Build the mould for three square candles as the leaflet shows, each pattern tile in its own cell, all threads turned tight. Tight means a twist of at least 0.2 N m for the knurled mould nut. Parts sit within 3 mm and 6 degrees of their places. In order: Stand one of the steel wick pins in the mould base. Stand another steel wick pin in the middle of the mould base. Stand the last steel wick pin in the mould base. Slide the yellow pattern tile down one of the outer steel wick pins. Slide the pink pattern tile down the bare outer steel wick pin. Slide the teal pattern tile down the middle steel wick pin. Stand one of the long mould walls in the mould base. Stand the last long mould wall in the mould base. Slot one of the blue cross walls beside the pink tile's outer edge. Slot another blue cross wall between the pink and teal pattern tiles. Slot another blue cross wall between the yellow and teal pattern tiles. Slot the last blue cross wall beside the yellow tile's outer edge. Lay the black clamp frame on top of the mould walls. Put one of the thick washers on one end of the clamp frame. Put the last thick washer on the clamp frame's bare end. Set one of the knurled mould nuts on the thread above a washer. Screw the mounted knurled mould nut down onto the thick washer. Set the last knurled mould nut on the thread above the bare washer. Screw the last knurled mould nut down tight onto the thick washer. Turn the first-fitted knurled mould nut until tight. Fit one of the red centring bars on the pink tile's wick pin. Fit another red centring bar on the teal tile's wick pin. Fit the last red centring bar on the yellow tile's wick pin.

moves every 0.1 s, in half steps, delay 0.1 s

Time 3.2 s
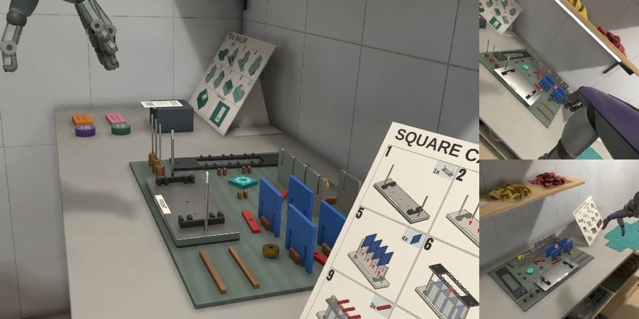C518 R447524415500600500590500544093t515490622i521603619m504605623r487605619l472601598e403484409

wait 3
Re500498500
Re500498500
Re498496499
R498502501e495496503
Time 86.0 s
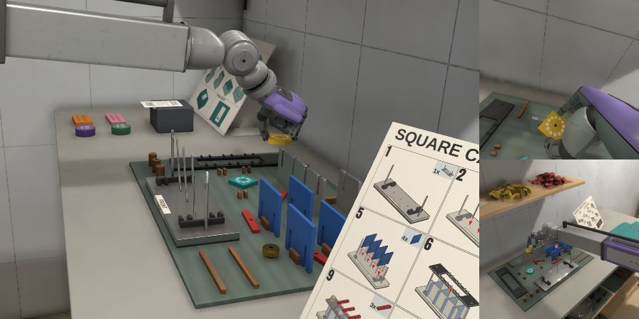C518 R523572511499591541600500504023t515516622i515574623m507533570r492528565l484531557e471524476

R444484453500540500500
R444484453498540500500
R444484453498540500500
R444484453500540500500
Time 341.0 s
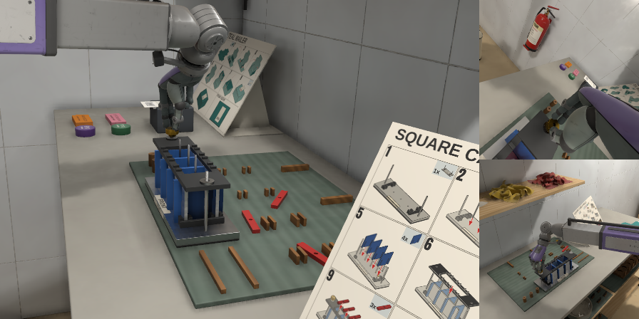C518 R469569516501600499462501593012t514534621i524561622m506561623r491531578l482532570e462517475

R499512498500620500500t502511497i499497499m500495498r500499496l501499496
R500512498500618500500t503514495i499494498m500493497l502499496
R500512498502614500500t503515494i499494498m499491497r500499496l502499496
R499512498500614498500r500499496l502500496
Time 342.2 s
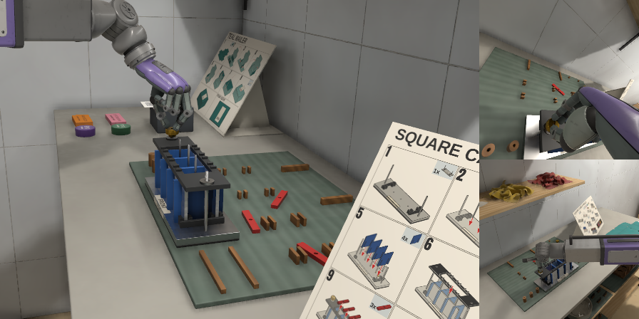C518 R469569516499600501589501454008t515537621i523559622m507561622r492528567l483530558e431517506

R502510499498620500500t501509497r500500497
R503500497498584500500t501507498i500502500m500496498r500500497
R503490497t501504499i500503500m500497499r500501498
R501486496500472502500t502503499i500504500m500498499r500501499l501500503
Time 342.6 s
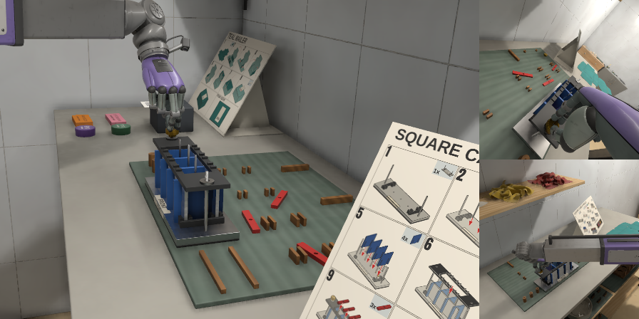C518 R469569516500600500541500409009t514536621i523559622m506561622r492528564l483531557e441517518

R501488496500420500500t502502500m500499500r499501502l501500504
R499494496500390500500t500495501i501501500m500502501r499501507l499501513
R499498498500380500500
R499498498500378498500t500496501r500500506
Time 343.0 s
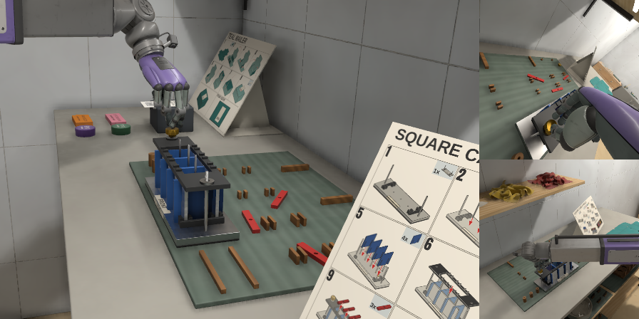C518 R469568516499600500582501443009t515537621i523562622m506560622r492529571l482531564e431516504

R499498498502380499500r500500505l500501505
R499498498502380499500r500501503
R500498498502380499500r500501502
R501498496502382499500r500501501
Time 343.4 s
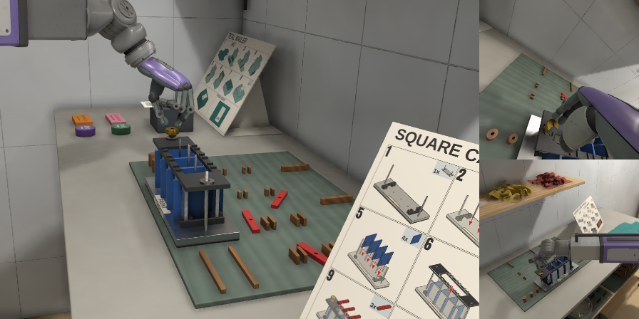C518 R469568516499600498594501534012t515534622i524562622m506561623r492530577l481532571e430516483

R501496496504386501500r500501501
R501496496504386501500
R500496498504384501500
R500498498504382501500
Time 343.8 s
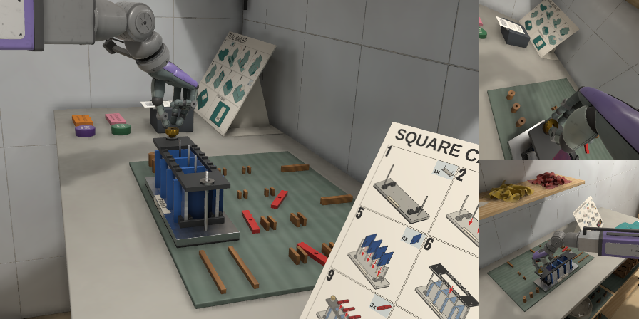C518 R469568516500600498541502591012t515534622i524562622m506561623r492531578l481532571e443516472

R502498499503380503500
R502498499501382502500
R500496498501382502500
R500496498501414502500
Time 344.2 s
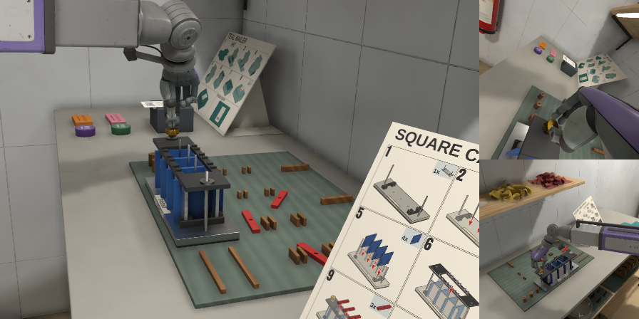C518 R469568516502600499471502596012t515534622i524562622m506561623r492531578l481532571e463516476

R502496499501458504500
hold
hold
R499498496
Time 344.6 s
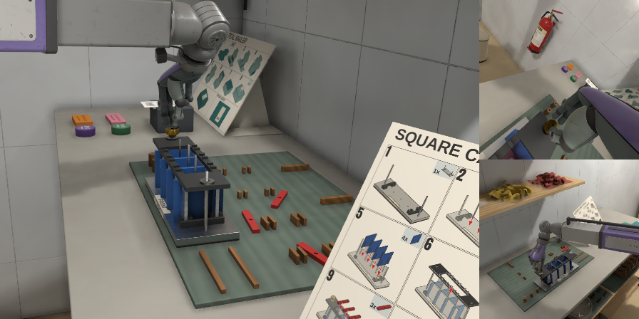C518 R469568516500600500445500583012t515534622i524562622m506561623r492531578l481532571e469516479

hold
hold
R499506498
R499518498
R499518498500532500500
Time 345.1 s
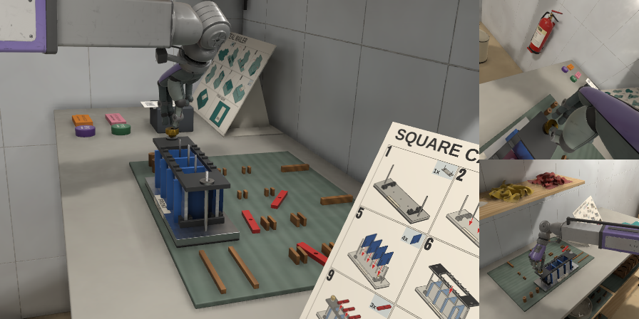C518 R469569516500600500445500583012t515534622i524562622m506561623r492531578l481532571e469517479

R500512498500578500500
R500512498500610498500
R500512498500618498500
R500512498500618498500t500500501
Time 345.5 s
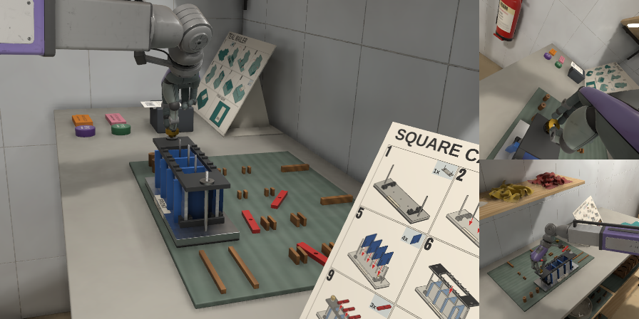C518 R469569516500600499496501600012t515534621i524562622m506561622r492531578l481532571e453517472

R500510498500616498500
R500510498500614498500i500499500m500500501
R500512498502614499500
R500512498500616498500i499499500
